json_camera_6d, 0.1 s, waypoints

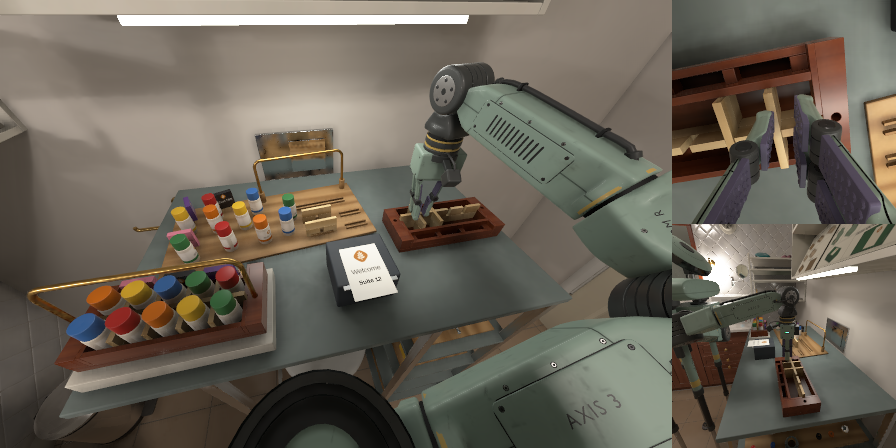R 199 -36 526, 0 73 69, -100 1 -1, 15. Base. Head -8 43. Camera 420, 0 -73 -68
{"arm": {"position": [0.199, -0.036, 0.526], "rotation": [0.010, 0.686, -0.727, -1.000, 0.008, -0.006], "gripper": 0.015}, "base": [0.000, 0.000, 0.000], "head": [-0.134, 0.752]}

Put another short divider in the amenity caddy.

{"arm": {"position": [0.143, -0.037, 0.523], "rotation": [-0.290, 0.653, -0.700, -0.957, -0.199, 0.211], "gripper": 0.015}, "base": [0.000, 0.000, 0.000], "head": [-0.134, 0.752]}
